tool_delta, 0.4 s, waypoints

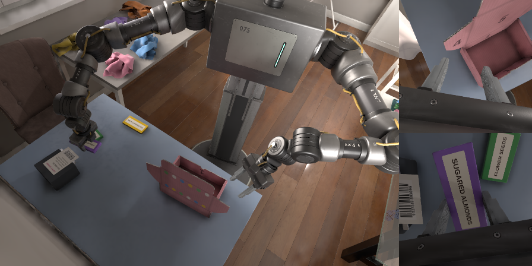R -394 944 623, -12 98 14, 40 -8 91, 54. L 215 786 375, -51 84 -20, -37 0 93, 56. Base. Camera 1016, 8 79 60, 99 -10 0

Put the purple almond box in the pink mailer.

R343532434500495460498 L500499501 B500500500
